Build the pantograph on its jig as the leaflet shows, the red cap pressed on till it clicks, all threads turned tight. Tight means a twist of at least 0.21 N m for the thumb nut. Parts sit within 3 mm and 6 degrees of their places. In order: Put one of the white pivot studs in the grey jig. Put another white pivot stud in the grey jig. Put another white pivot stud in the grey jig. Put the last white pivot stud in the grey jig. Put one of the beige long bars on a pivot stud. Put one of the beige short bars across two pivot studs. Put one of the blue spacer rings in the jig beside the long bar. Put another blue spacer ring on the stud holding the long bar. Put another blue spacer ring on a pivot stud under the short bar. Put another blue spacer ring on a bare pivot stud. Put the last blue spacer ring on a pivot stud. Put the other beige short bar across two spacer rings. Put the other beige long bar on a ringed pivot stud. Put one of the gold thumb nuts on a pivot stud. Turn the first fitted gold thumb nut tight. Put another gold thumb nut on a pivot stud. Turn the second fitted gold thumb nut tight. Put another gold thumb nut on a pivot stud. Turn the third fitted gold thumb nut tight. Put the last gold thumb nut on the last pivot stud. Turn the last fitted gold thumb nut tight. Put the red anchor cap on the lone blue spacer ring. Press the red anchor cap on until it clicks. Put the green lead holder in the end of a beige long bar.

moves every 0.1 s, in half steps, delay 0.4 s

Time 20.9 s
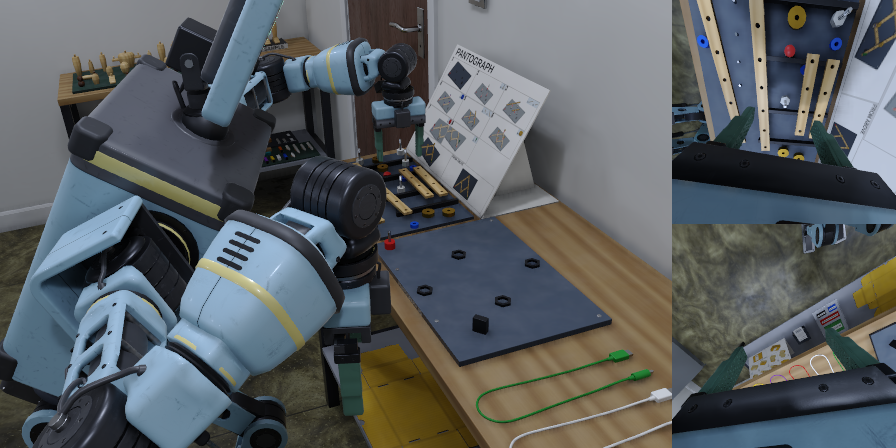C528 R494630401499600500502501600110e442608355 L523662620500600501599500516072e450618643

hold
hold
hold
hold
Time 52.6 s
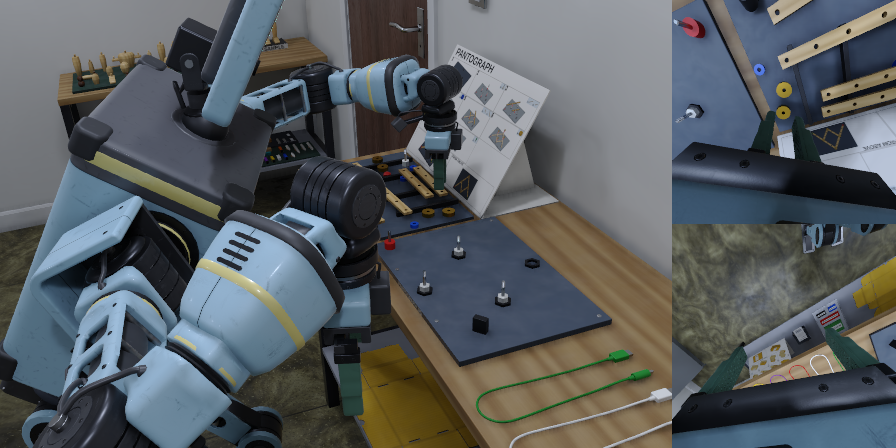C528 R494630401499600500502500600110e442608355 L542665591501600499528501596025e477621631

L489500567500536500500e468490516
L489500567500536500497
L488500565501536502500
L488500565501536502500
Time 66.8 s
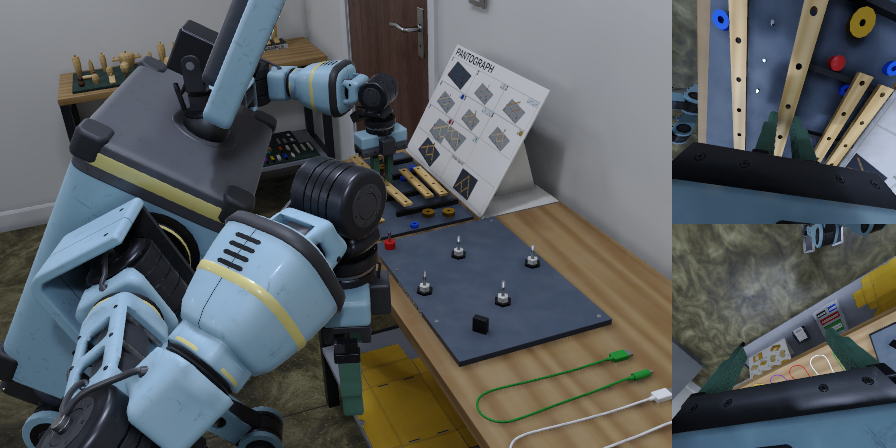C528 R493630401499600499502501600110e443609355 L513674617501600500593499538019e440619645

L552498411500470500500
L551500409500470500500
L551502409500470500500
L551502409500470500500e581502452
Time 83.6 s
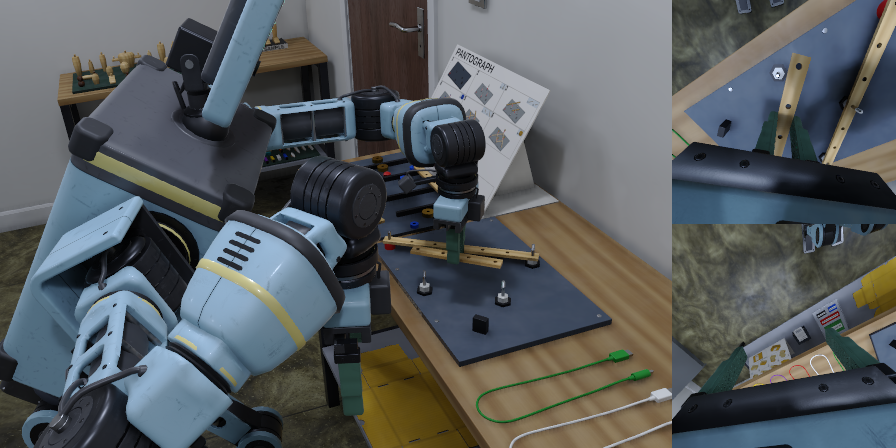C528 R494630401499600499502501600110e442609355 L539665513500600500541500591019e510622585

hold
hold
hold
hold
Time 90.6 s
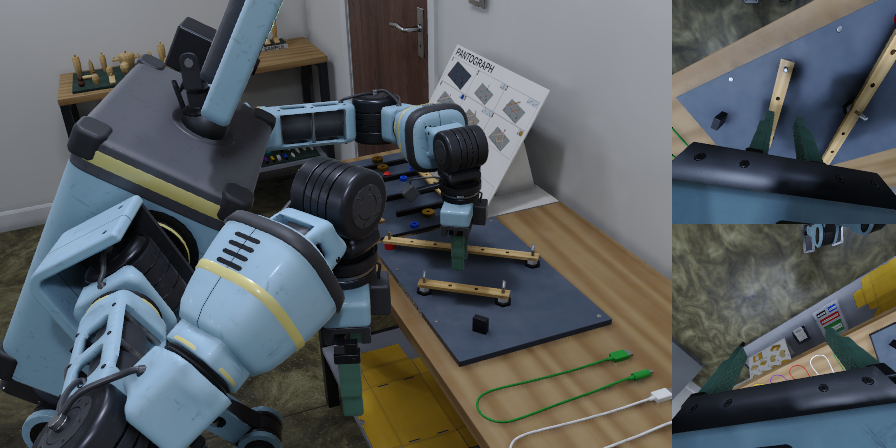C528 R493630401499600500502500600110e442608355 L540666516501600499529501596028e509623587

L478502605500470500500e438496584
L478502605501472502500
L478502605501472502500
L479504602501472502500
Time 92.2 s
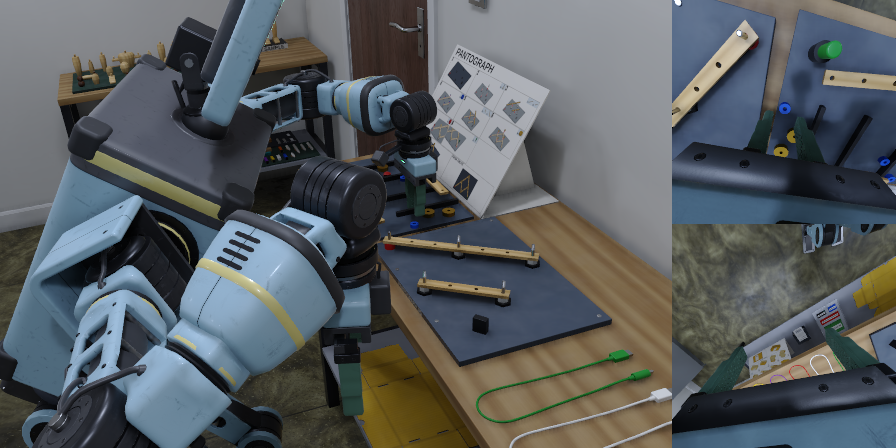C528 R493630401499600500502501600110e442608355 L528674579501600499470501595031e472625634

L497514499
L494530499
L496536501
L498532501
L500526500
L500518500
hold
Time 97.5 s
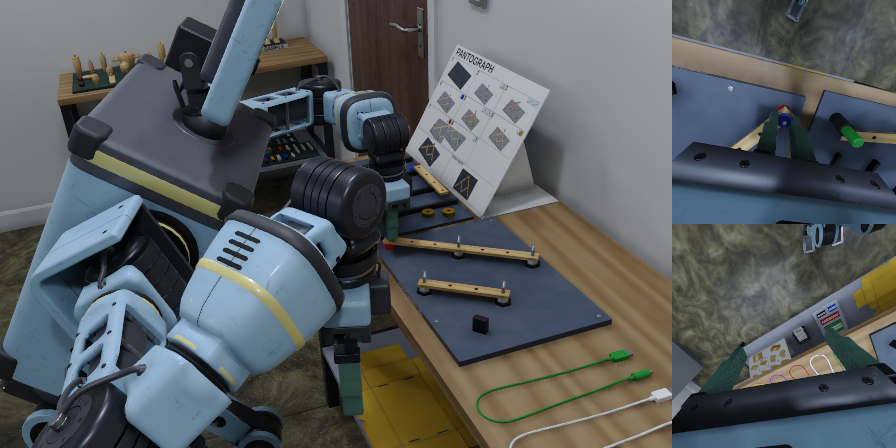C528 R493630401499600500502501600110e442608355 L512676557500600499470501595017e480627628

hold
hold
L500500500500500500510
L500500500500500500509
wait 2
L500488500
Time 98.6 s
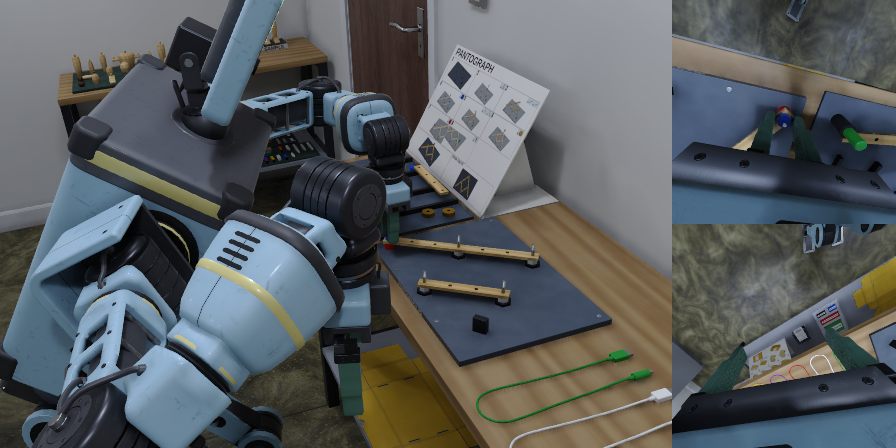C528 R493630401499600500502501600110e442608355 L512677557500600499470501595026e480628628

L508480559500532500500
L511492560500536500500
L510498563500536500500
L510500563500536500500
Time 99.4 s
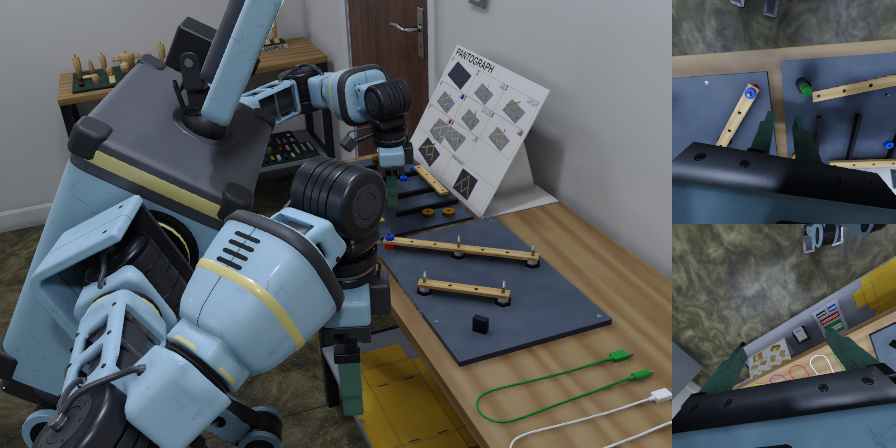C528 R494630401499600500502500600110e442608355 L515665574501600499502501600026e469622636

L510502563500538500500
L510500563500536500500
L510498563502536499500
L510500563502536499500
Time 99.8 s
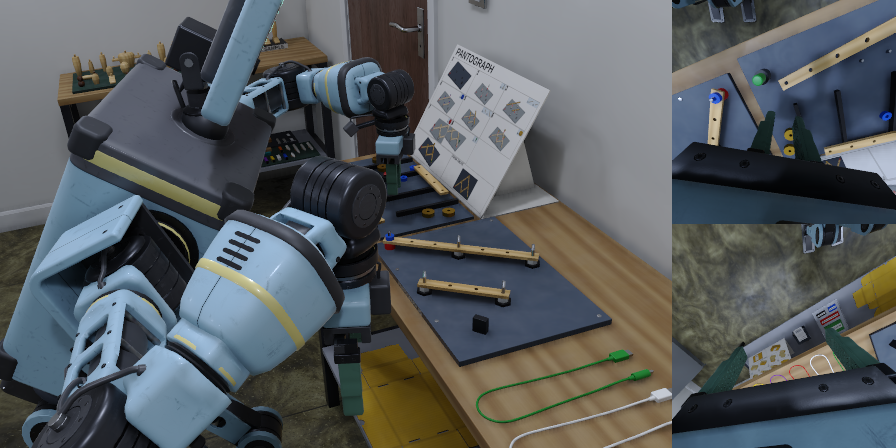C528 R493630401499600500502500600110e442608355 L518665588501600499529501596026e460621640

L510500563500536500500
L510500563500536500500
L510500563500536500500
L510500563500538500500
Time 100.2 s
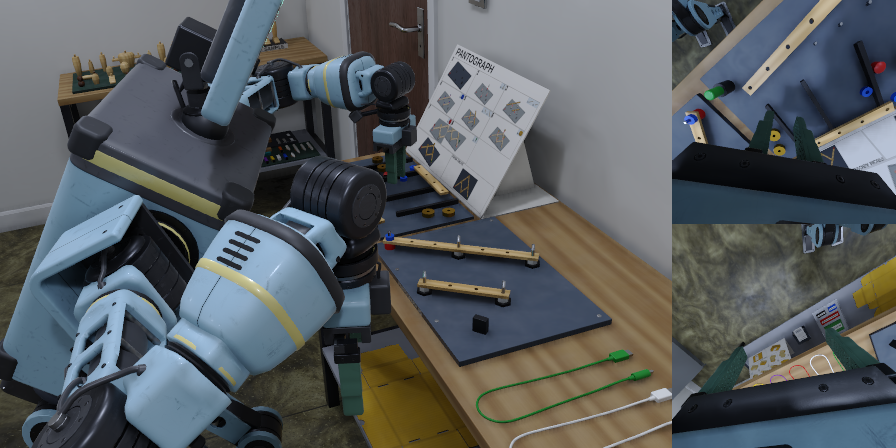C528 R493630401499600500502500600110e442608355 L520665602501600499554500584029e454620642

L510500563502538499500
L510504563502536499500
L510508558500534500500
L508516552501530502500
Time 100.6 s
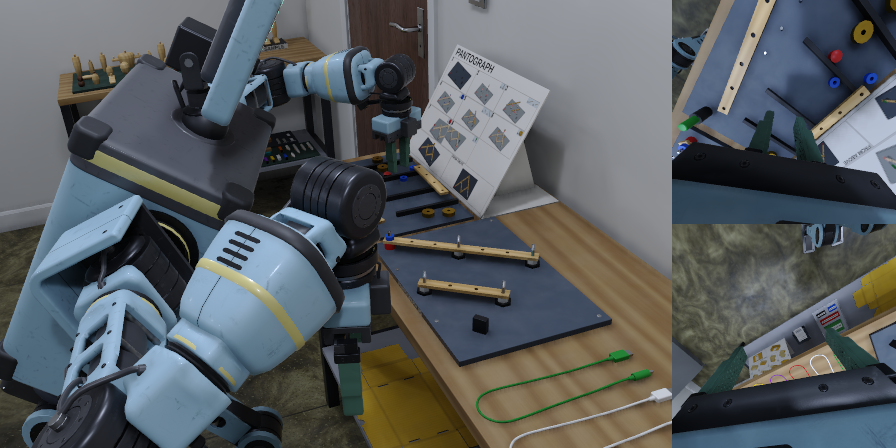C528 R493630401499600500502500600110e442608355 L522665615501600499575500566029e450620643

L506530546503526501500
L505538533502520499500
L503536515
L501524504
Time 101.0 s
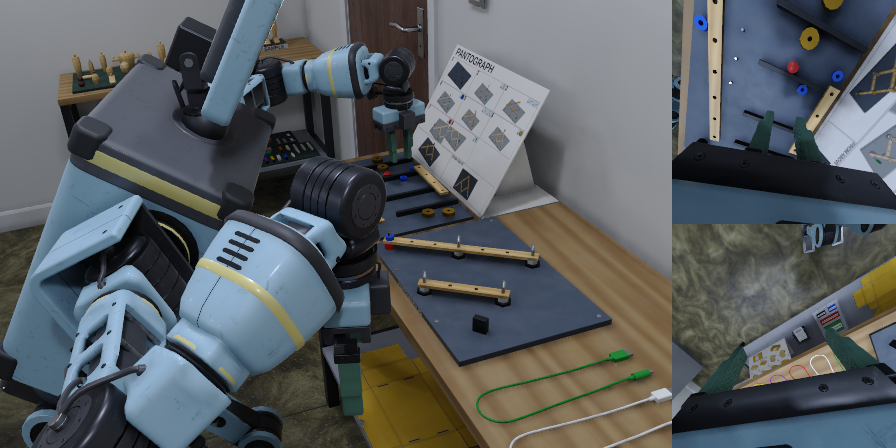C528 R493630401499600500502500600110e442608355 L525665629501600499590499544029e448620644

L500510500
hold
hold
hold
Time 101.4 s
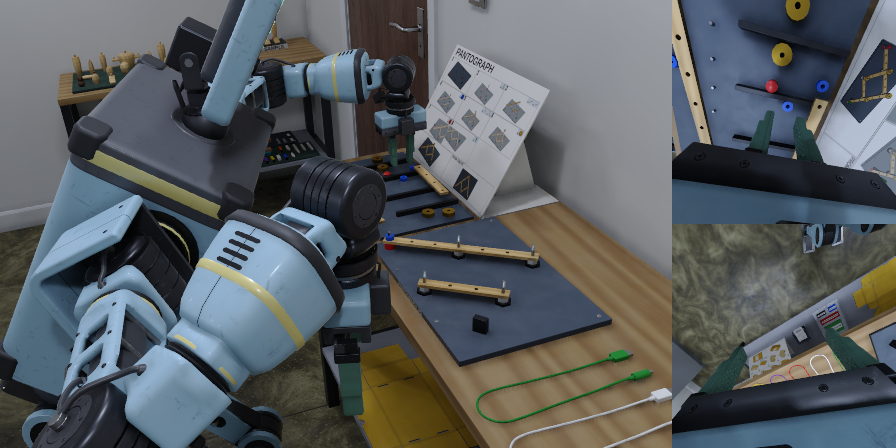C528 R493630401499600500502501600110e442608355 L526673636501600500595499530029e448621644

hold
L500500500
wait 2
L504514502
L508530502
L507536500
L503534501
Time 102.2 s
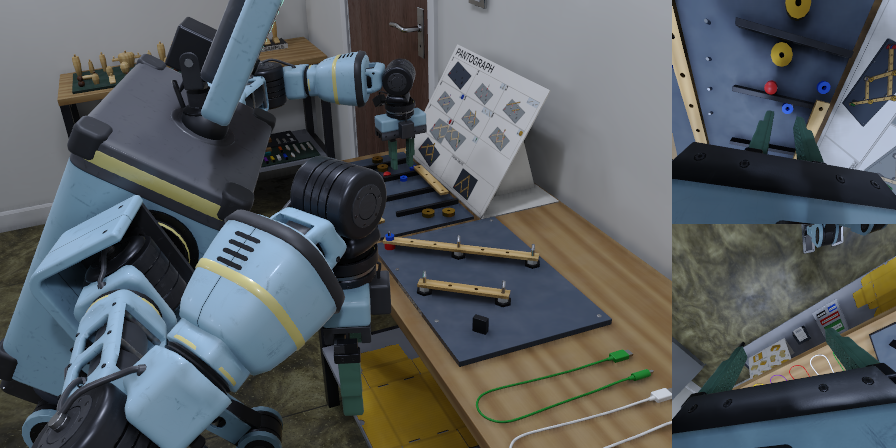C528 R493630401499600500502501600110e442608355 L526674636501600500595499531029e448621644

L500526500
L500518500
L500508500
hold
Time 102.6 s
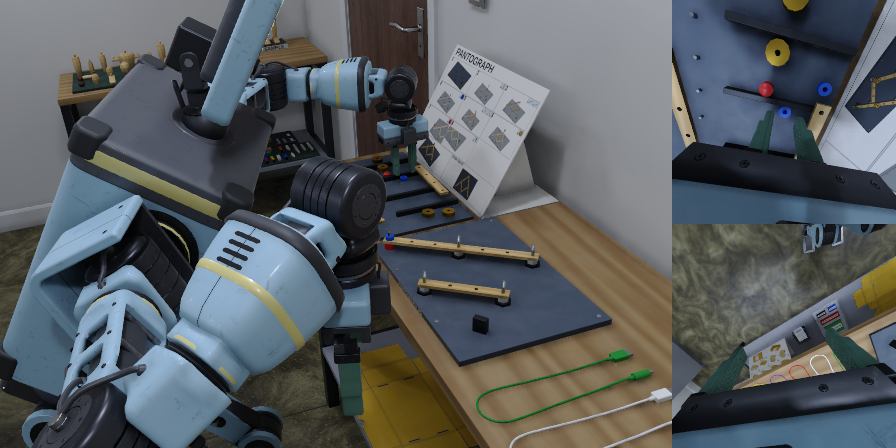C528 R494630401499600499502501600110e442608355 L527679636501600500595499531029e449622644

hold
L500500500500500500471
hold
hold
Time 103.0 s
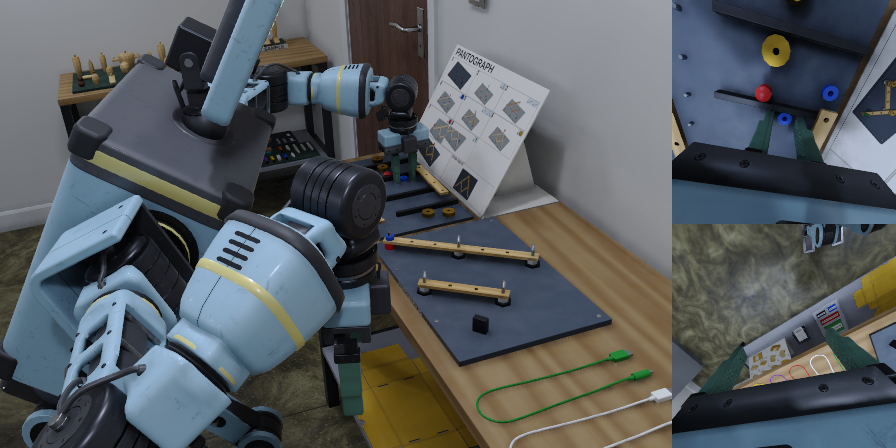C528 R493630401499600500502501600110e442608355 L527683636501600500595499531029e449623643

hold
L500496500
L500474500
L501448497
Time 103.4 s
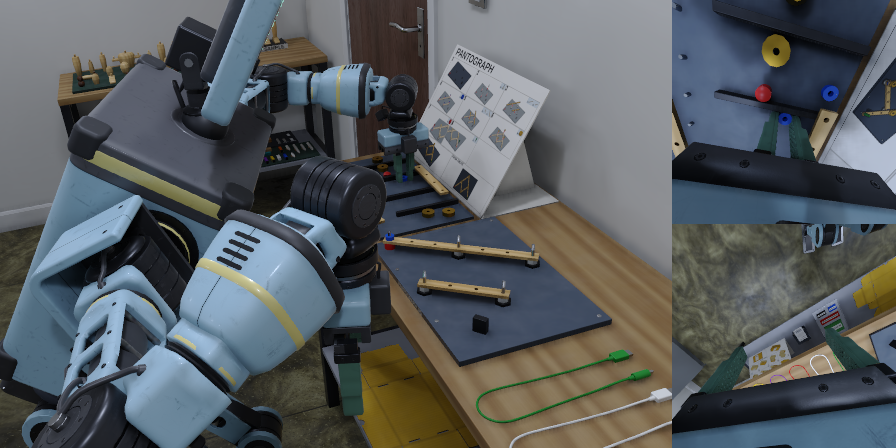C528 R493630401499600500502501600110e442608355 L527683636501600500595499531016e449623644

L503430491500498500500
L506426477500492500500
L513444446498484501500
L518468419498476501500
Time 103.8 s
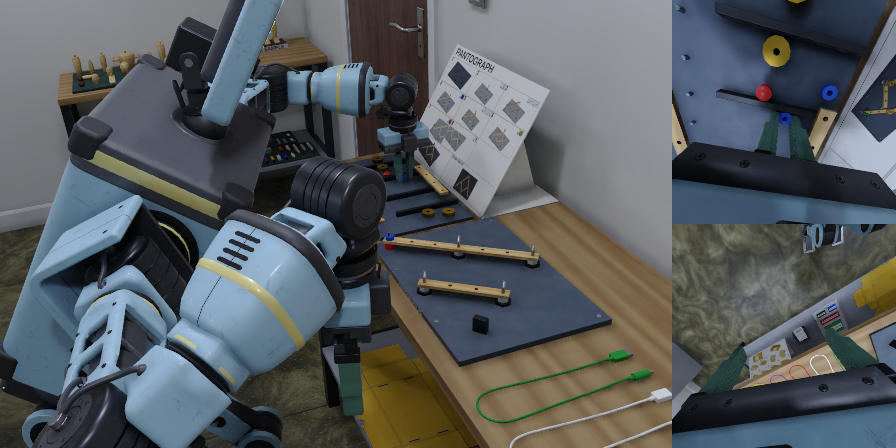C528 R494630401499600499502501600110e442608355 L527681636501600500595499531016e449622644

L523488401500470500500
L526496397500468500500e554506481
L525500395500468500500
L525500395500468500500
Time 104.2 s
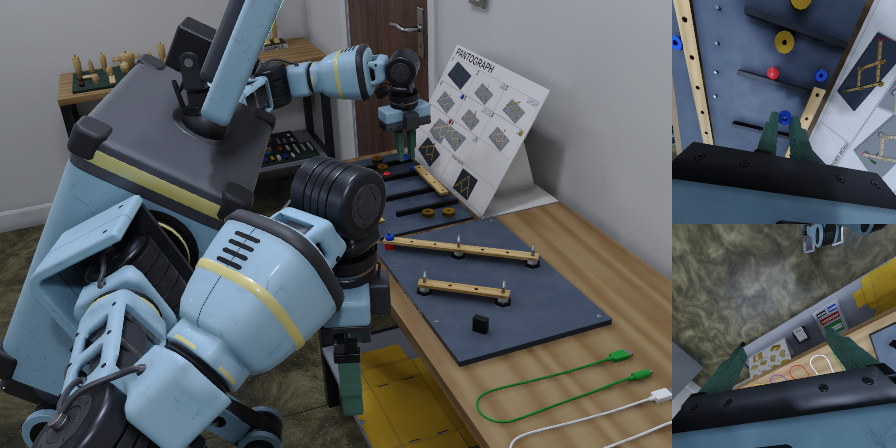C528 R493630401499600499502501600110e442608355 L528667630502600500593499537016e451621643

L525502395498468501500
L525502395498468501500
L525502395500468500500
L525500395499468498500e565506453
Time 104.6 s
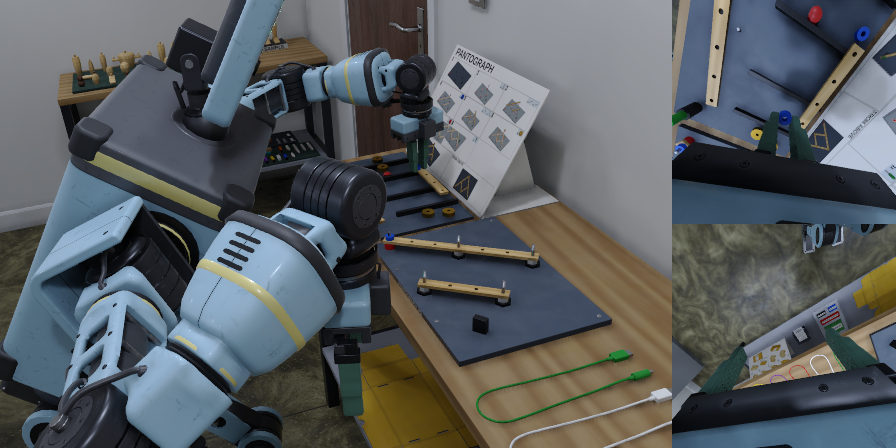C528 R493630401499600499502501600110e442609355 L533665608501600500582499557016e462623639

L525500395499468498500e562502449
L525500395500468500500
L525502395500468500500
L524500398499470498500
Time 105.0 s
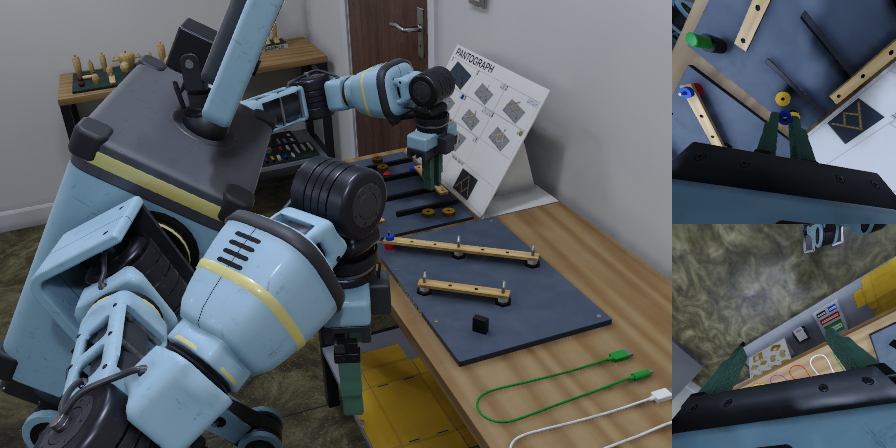C528 R494630401499600499502501600110e442609355 L538665585501600500566500575016e477626631

L520502410499474498500
L518506426500478500500
L512512449500484500500
L507514471500490500500
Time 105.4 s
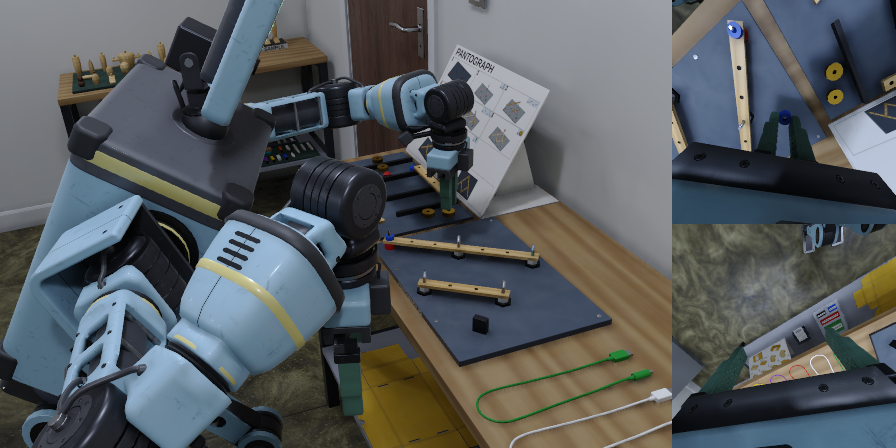C528 R493630401499600499502501600110e442608355 L544665562501600500546500589016e491627618

L502510489
L501502497
hold
hold
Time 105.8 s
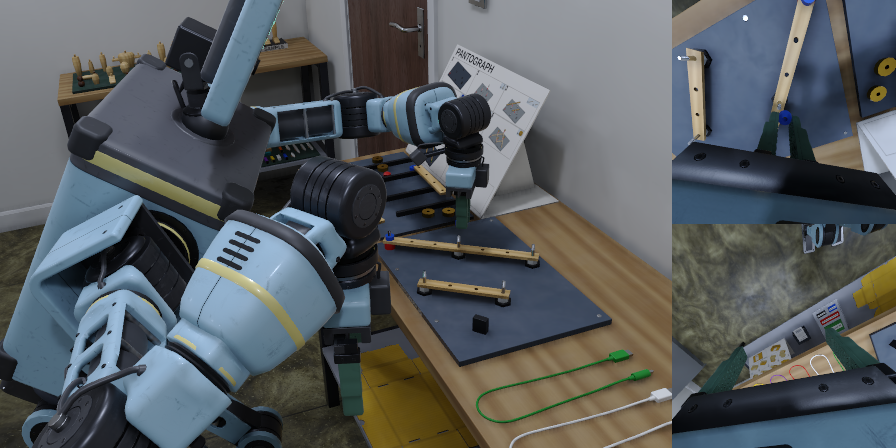C528 R494630401499600499502501600110e442608355 L547666546501600500531500595016e500629606

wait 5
L498502501
L496506501
L494510502
L492510503
L495510503497500499500
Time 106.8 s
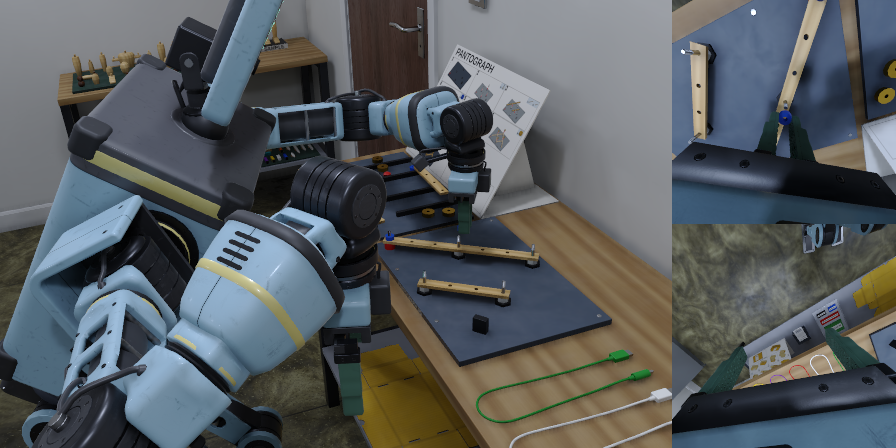C528 R493630401499600500502501600110e442608355 L548667544501600499529500596016e500630604

L498510501494500502500
L500510500492500503500
L500510500491500504500
L501510502488500503500e490504514
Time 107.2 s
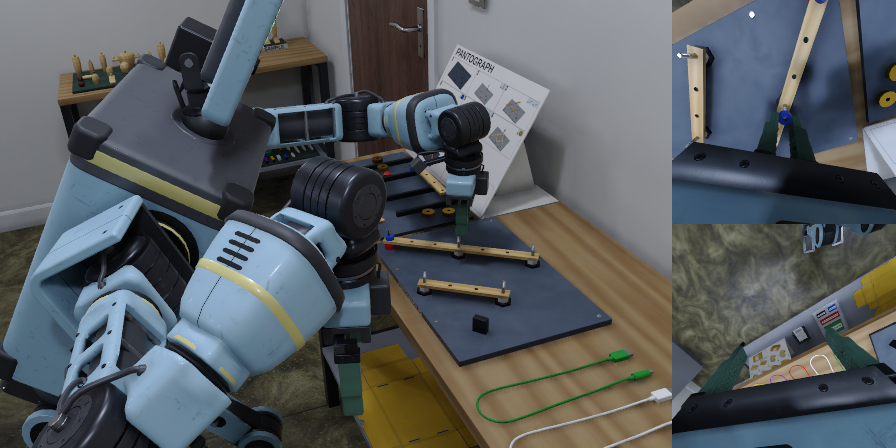C528 R493630401499600500502501600110e442608355 L546669545501600500529500596016e500631605

L501510502485500503500
L499510503488500503500
L498512501
L500510500
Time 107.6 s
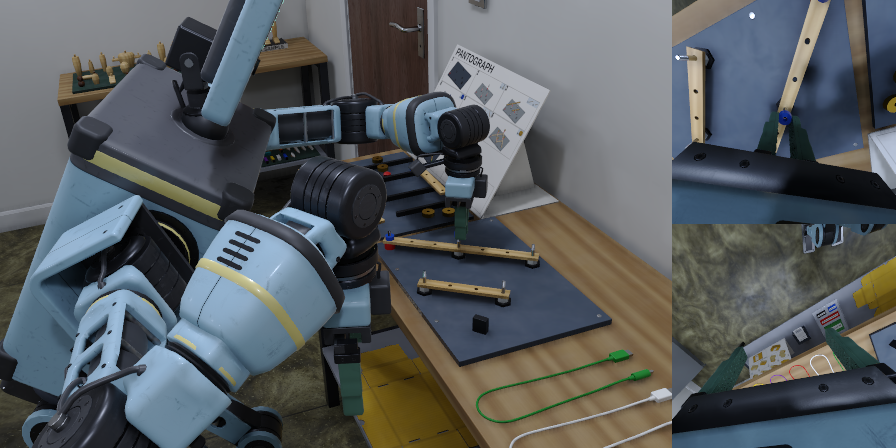C528 R494630401499600500502500600110e442608355 L546671545499600494529506595016e498632607

L500510500508500497500
L499510498514500496500
L501510497518500495500
L501508497517500496500
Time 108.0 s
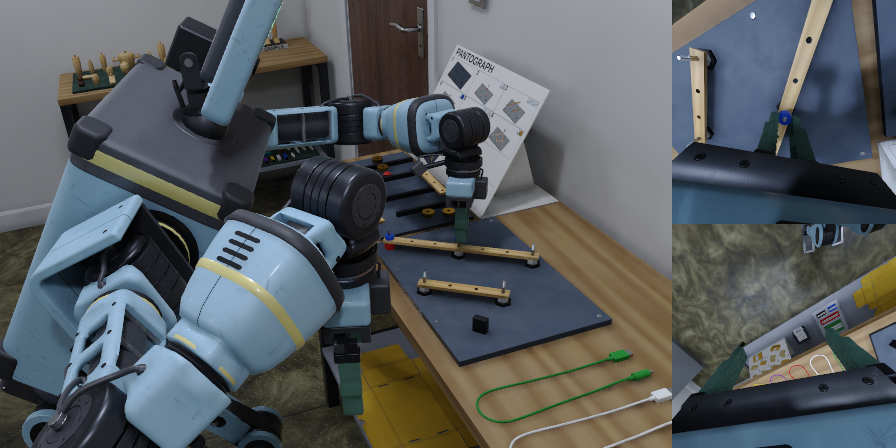C528 R493630401499600500502501600110e442608355 L546673545497599486529514595016e496634609

L500508500511500498500
L500506500503500498500
hold
L500502500
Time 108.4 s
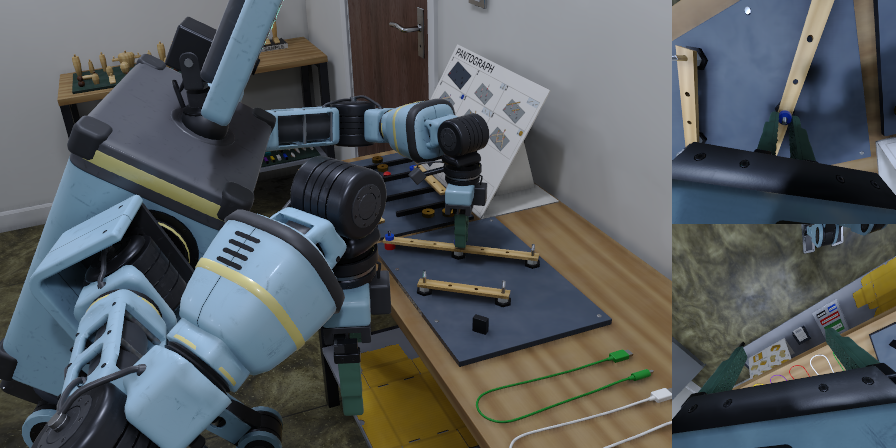C528 R493630401499600499502501600110e442608355 L546676545499600495529505595016e498634607

hold
hold
L500502500500500500510
hold
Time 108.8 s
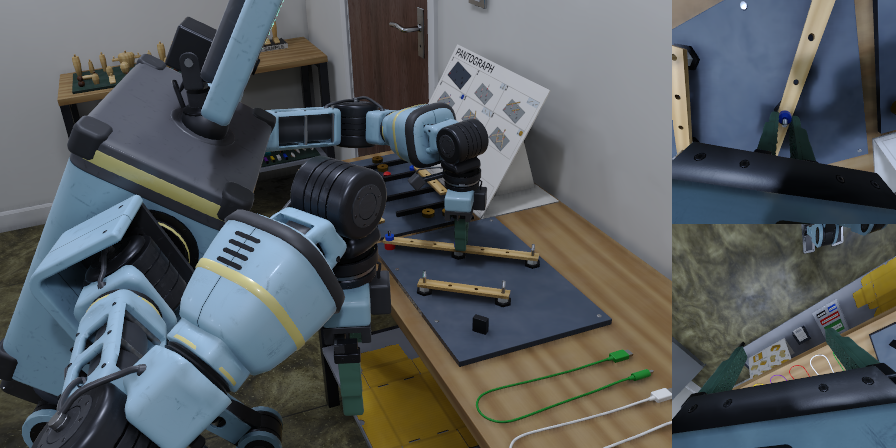C528 R493630401499600500502501600110e442608355 L546677545501600499529501596016e499634606

hold
hold
L500492500
L500468500
L494448506500498500500
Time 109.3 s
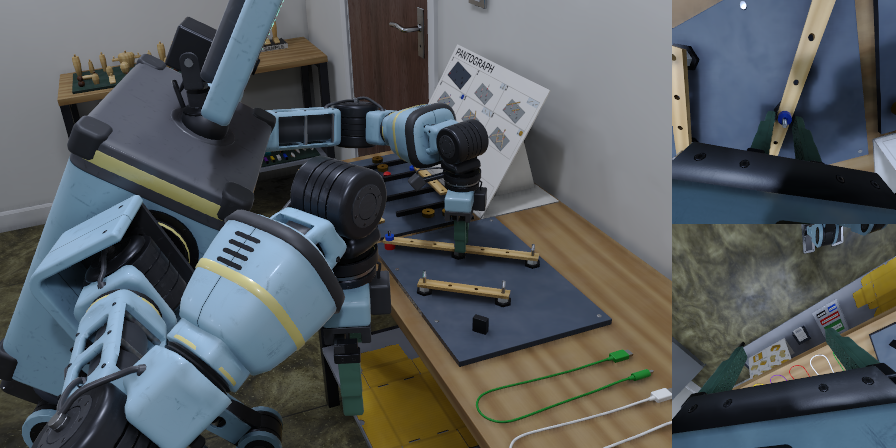C528 R494630401499600500502501600110e442608355 L546677545501600499529501596026e498634606

L478446529500492500500
L460456552500486500500
L445474572498482501500e450484569
L437490582498480501500e433486580
L435500586501478502500
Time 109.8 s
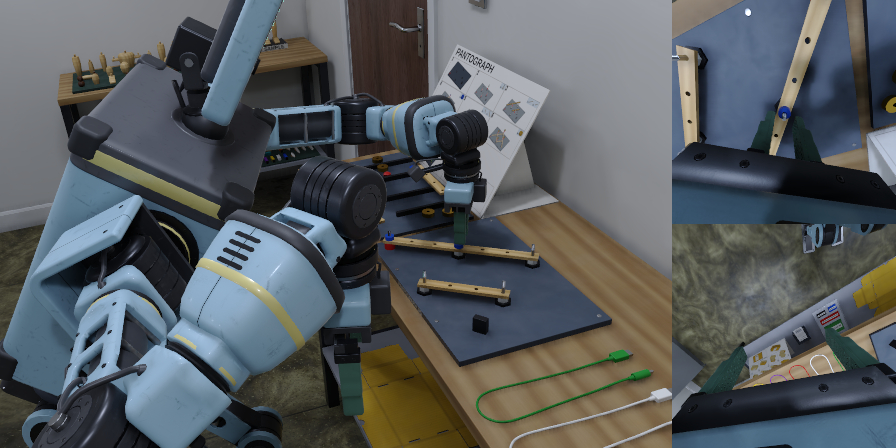C528 R494630401499600500502501600110e442608355 L546671545501600499529501596026e499631606

L433500584501478502500
L433500584500478500500
L435500586500478500500
L433500584501478502500
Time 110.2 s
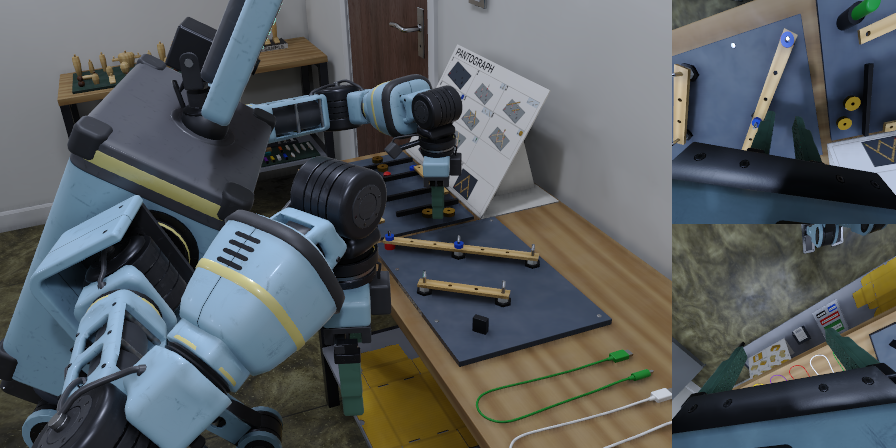C528 R494630401499600500502500600110e442608355 L535665560501600499516501599026e488628621

L435498583501478502503
L436498585500478500500
L435500586500478500500
L433500584499478503500
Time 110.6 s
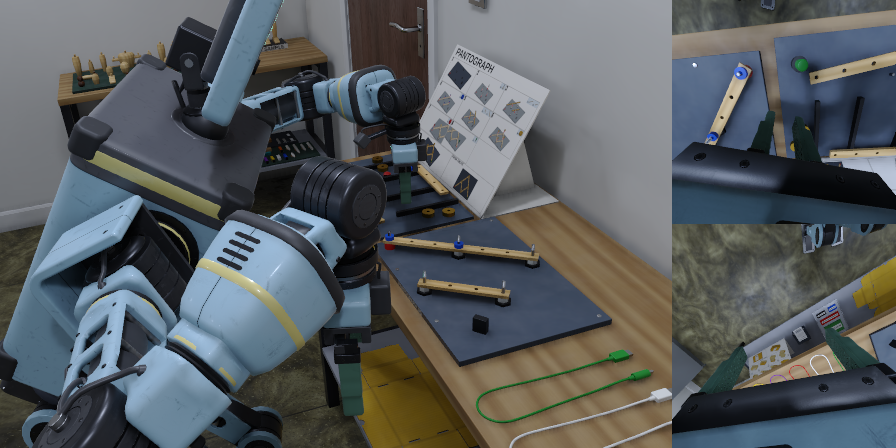C528 R493630401499600500502500600110e442608355 L520665578502600499499501600026e469626636

L433500584499478503500
L433498584500478500500
L433500584502480499500e389464492
L435502583500480500500
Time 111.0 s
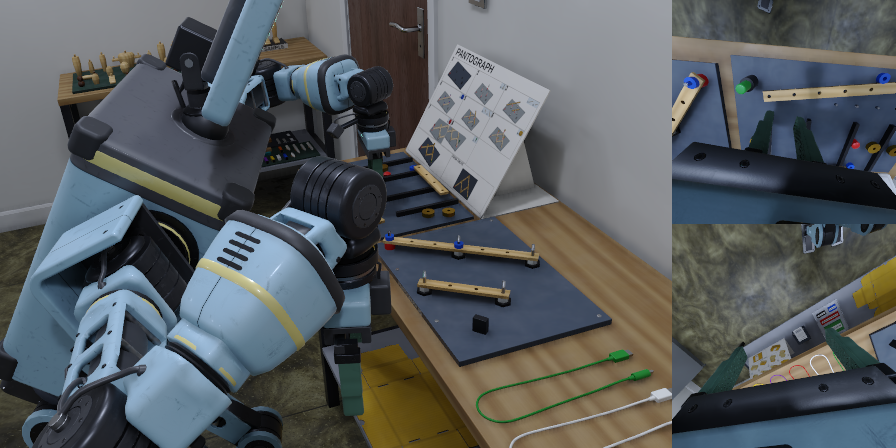C528 R494630401499600500502500600110e442608355 L506665597502600499483501598029e444619645

L441510577500480500500
L452528562501484502500
L468540543501490502500
L485538522500494500500
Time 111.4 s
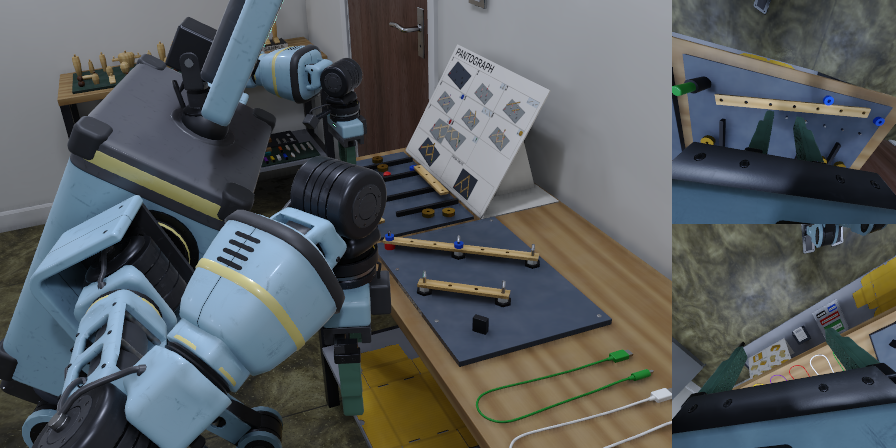C528 R493630401499600500502500600110e442608355 L492665616502600500467501594029e419610645

L496528508
L500514500
hold
hold
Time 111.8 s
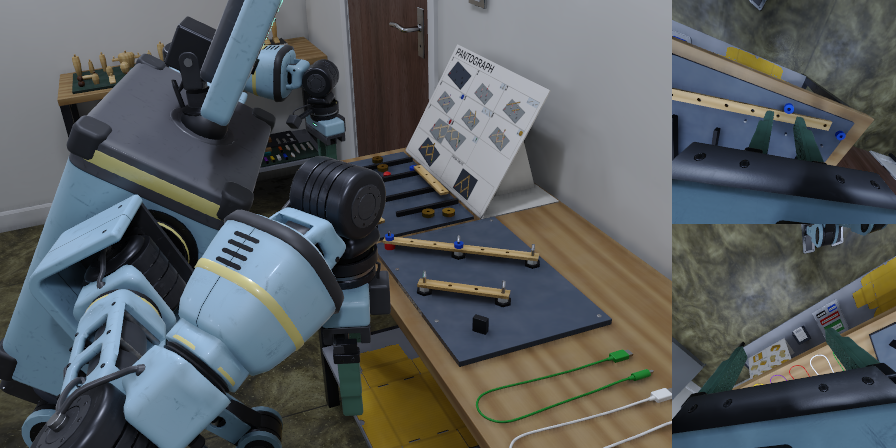C528 R493630401499600500502500600110e442608355 L482670629501600499456501590029e405605641

L500500500
hold
hold
hold
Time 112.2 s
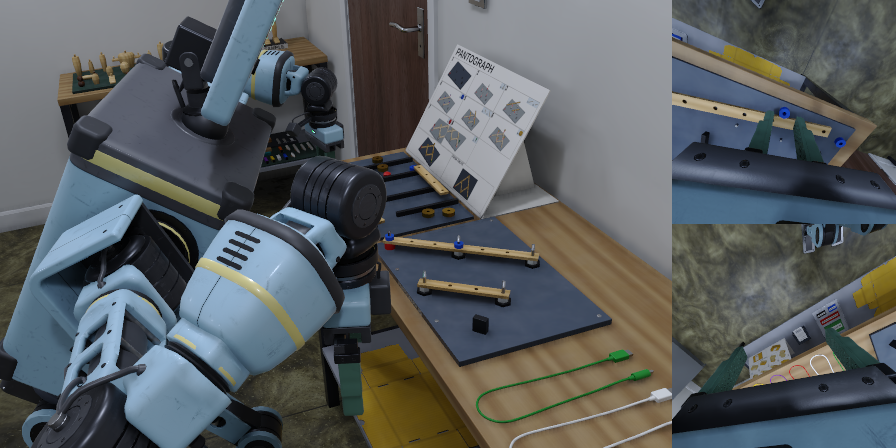C528 R493630401499600500502501600110e442608355 L481674630501600499455501589029e405605641

L502496496500508500500
L506492494500518500500
L508492490500526500500
L510496489501530502500
L510496489501532502500e513514506
L510498489500532500500e508512504
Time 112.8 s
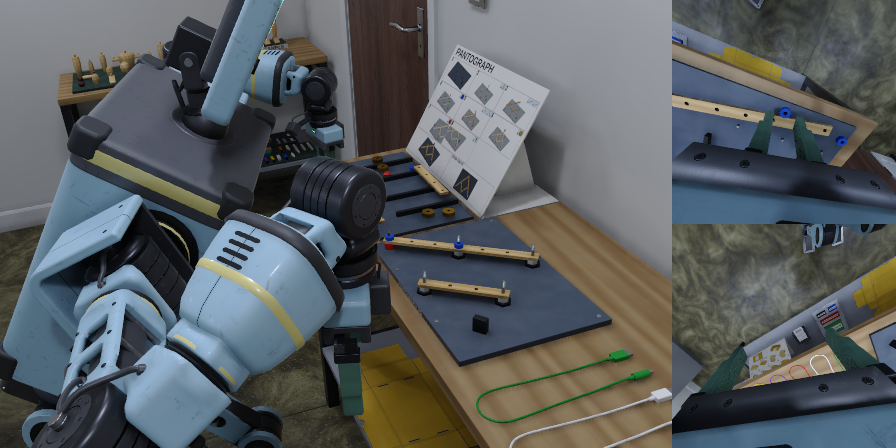C528 R493630401499600499502501600110e442608355 L481674630502600500459501591029e405605641

L510498486499534498500
L510498486500534500500
L510498486500534500500
L511500488500534500500
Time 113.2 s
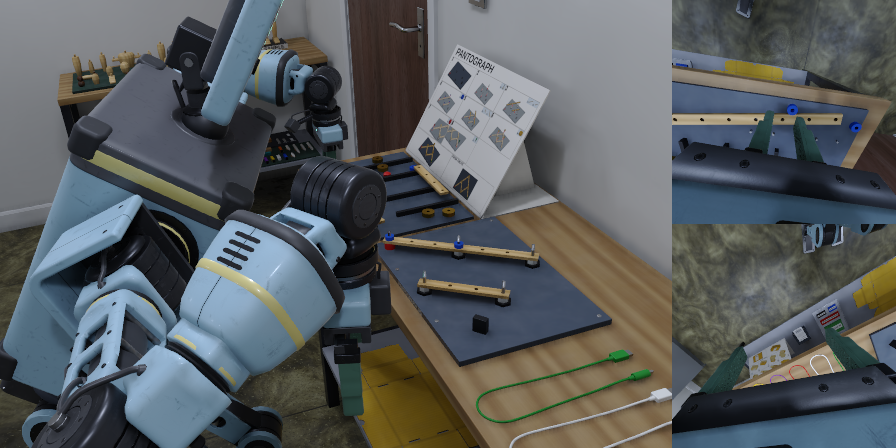C528 R494630401499600499502501600110e442608355 L483672628501600500481500598029e407606642

L510500486500534500500
L508500487500536500500
L508500487500536500500
L511500488500534500503
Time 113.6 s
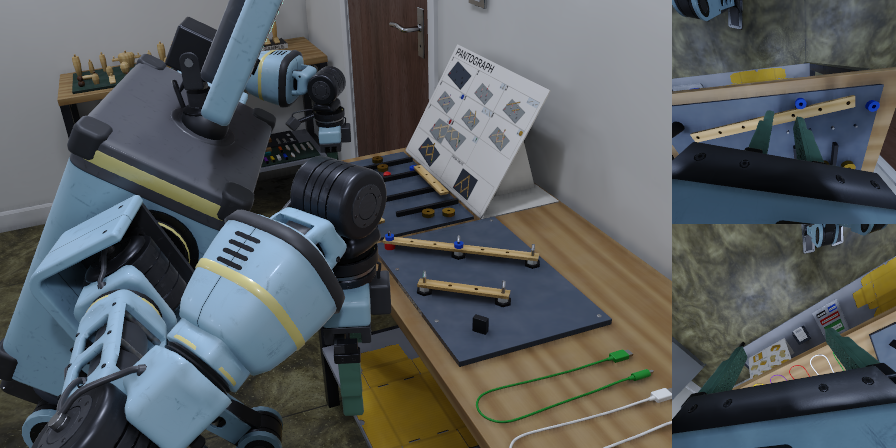C528 R494630401499600499502501600110e442608355 L486672625501600500506500600029e410607643

L511500488500534500500
L511500488500534500500
L510502486500534500500e517512503
L510502486500534500500e517516503
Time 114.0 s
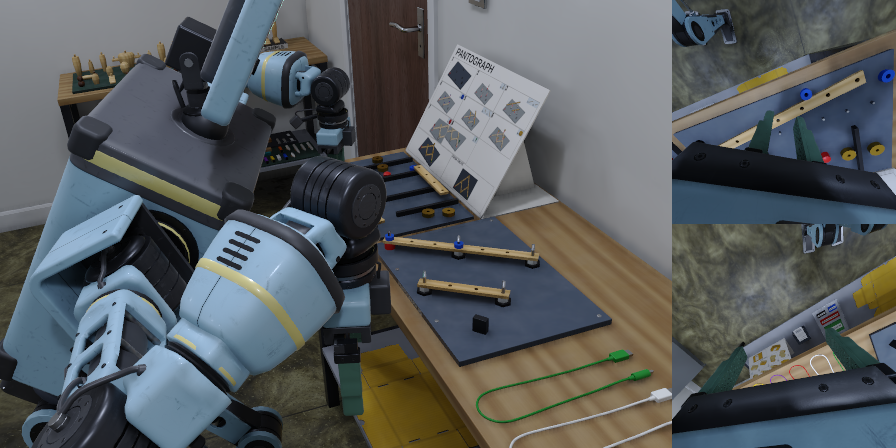C528 R493630401499600499502501600110e442608355 L488672622501600500533500594029e413608644

L510500489500532500500e514510503
L510500489500532500500
L510502489500530500500
L508504487500530500500
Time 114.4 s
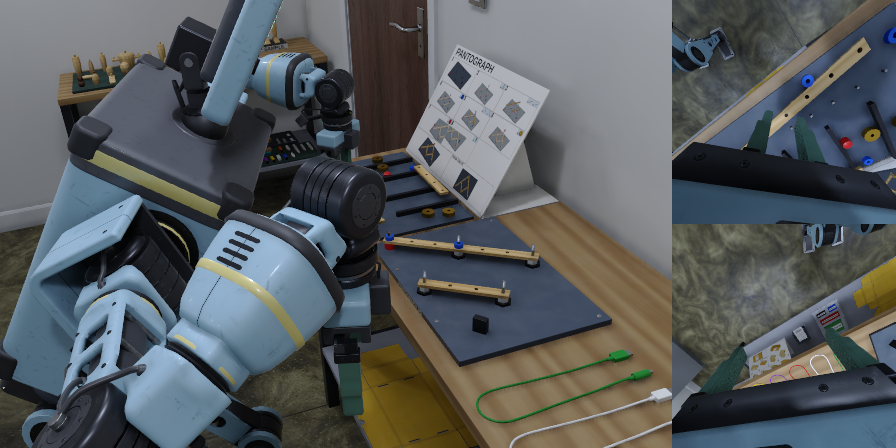C528 R493630401499600499502501600110e442608355 L490672619501600500556500583032e416609645

L508502487500528500500
L508502490500528500500
L508504490500526500500
L506506491500524500500
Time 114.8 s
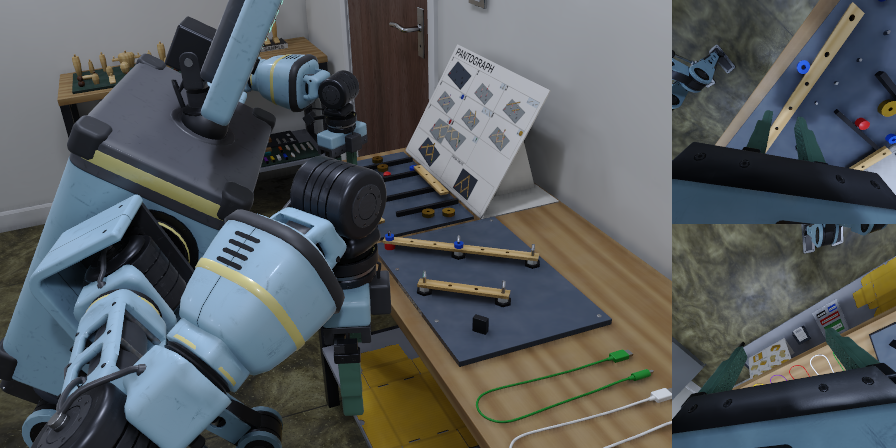C528 R493630401499600500502501600110e442608355 L492673616501600500574499567032e419611645

L506508494500518500500
L503508498500510500500
L502506499500506500500
L500502500500502500500
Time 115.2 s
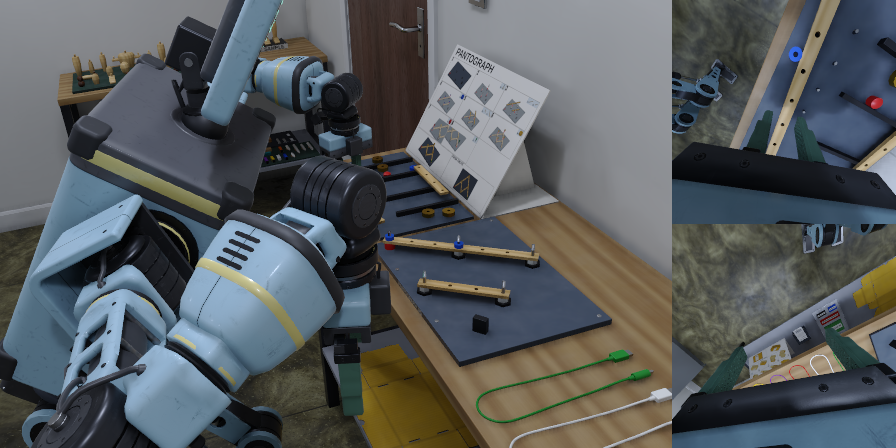C528 R493630401499600499502501600110e442608355 L494673614501600500586499551032e422612646

hold
hold
hold
hold
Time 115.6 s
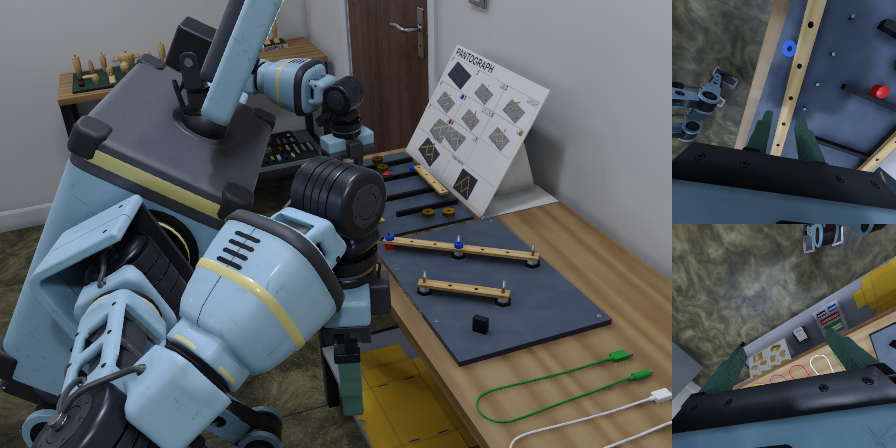C528 R493630401499600500502501600110e442608355 L494675613501600500590499544032e423612646

hold
L506514501500500500494
L509530503500500500493
L507536503
L503534501
L500526500
L501516502
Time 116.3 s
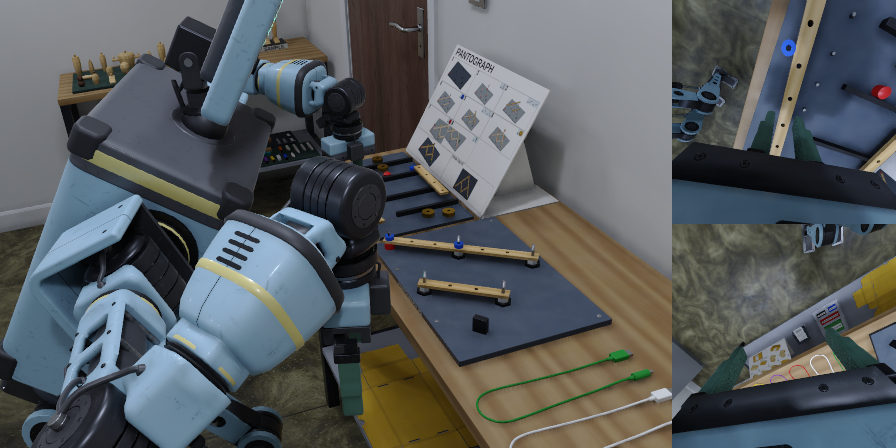C528 R493630401499600500502501600110e442608355 L495677613501600500590499544025e424612646

L500508500
hold
L500502500500500500475
hold
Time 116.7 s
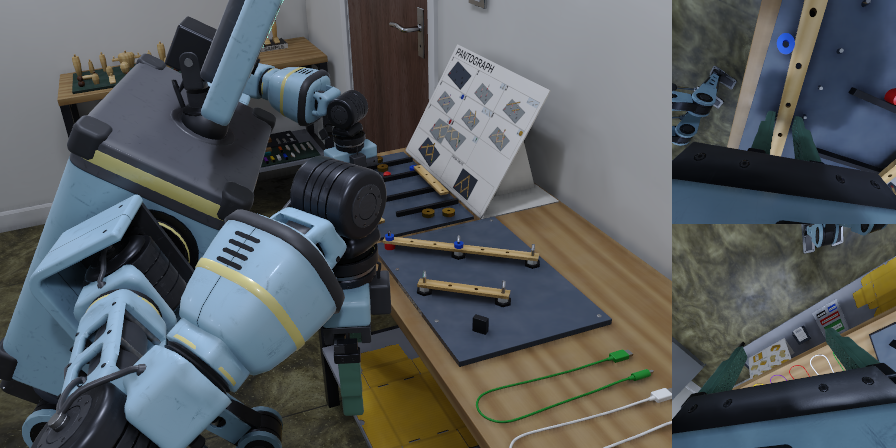C528 R493630401499600500502501600110e442608355 L496683614501600500590499544025e426613646

hold
hold
L500498500
L504484499
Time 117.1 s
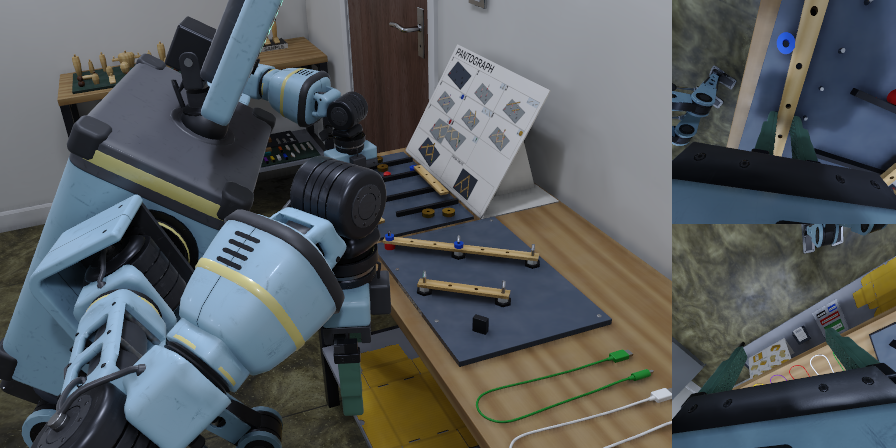C528 R493630401499600500502500600110e442608355 L496684614501600500590499544019e426613646

L509472499
L511488498
L511512498
L508522497
L502516499
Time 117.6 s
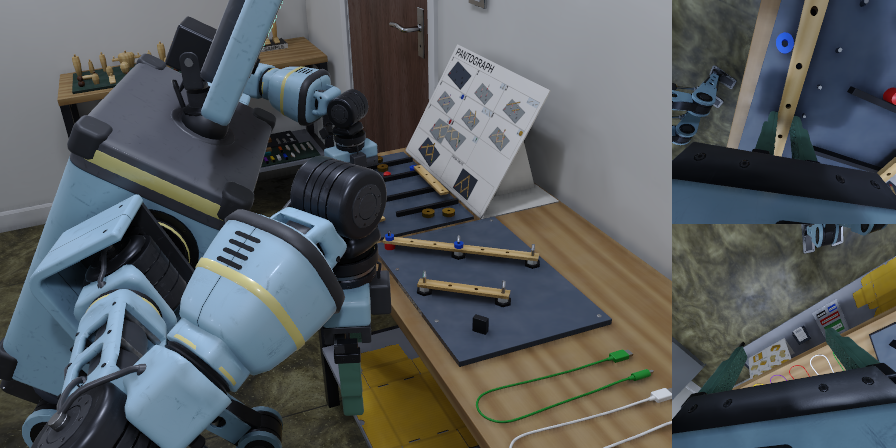C528 R494630401499600499502501600110e442608355 L496681614501600500590499544019e426613646

L500508500
hold
hold
hold
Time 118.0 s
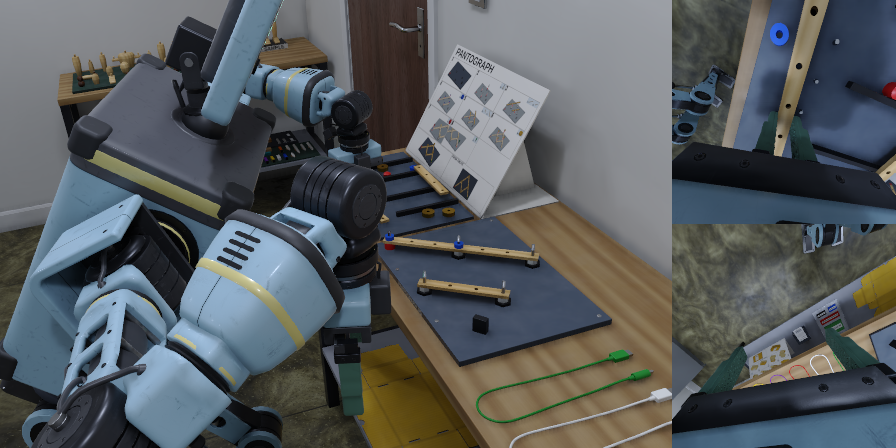C528 R494630401499600499502501600110e442608355 L498683613501600500590499544019e428614646

L500502500500500500510
L500502500500500500509
hold
hold
L500488500
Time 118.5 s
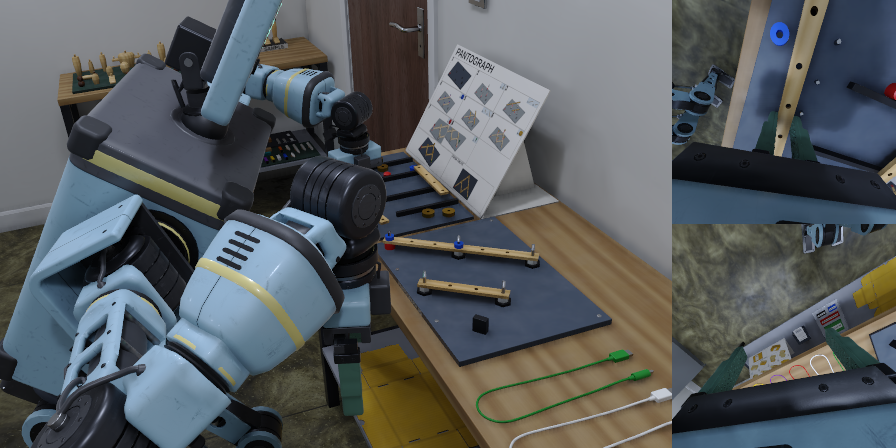C528 R493630401499600500502501600110e442608355 L498684613501600500590499544019e428614646

L498466501500496500500
L496456505500488500500
L493464507500480500500
L490476511500472500500
